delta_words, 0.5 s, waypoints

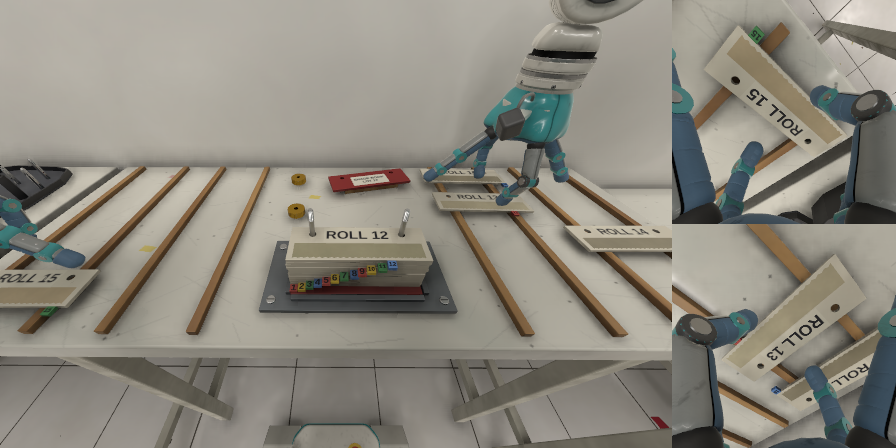R 235 186 290, 0 100 -1, 2 1 100, 57, tips 0 -35 123, 96 0 109, 0 35 123, -96 0 108. L -353 186 135, 0 100 0, 2 0 -100, 56, tips 0 35 123, 95 0 110, 0 -35 123, -93 0 111. Base. Head 0 43. Camera 233, 0 68 73, 100 0 0

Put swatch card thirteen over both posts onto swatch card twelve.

R right 1 down 28 away 2 cw 1 open 1t500500500i500500500m500500500r500500501 L right 1 down 1 tipaway 0 open 1t500500500i502500499m500500500r497500497 B501500500 E500500
